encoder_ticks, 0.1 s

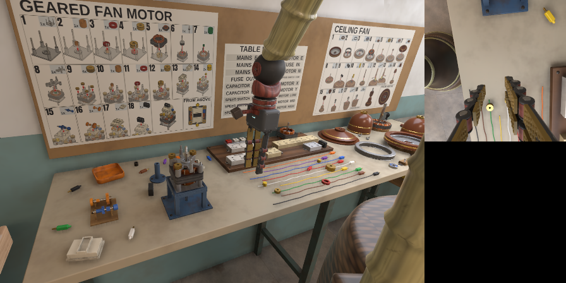R joints -28 10 40 101 1 28 95, 448 229 114, 0 1 -100, 93 37 0, 34. Torso joints 273. Camera -174 368 459, 91 -1 -41, 1 -100 4
1726,2159,2506,3201,2061,2370,3134,34,273

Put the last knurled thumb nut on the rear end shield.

1792,2179,2534,3206,2049,2318,3061,34,273
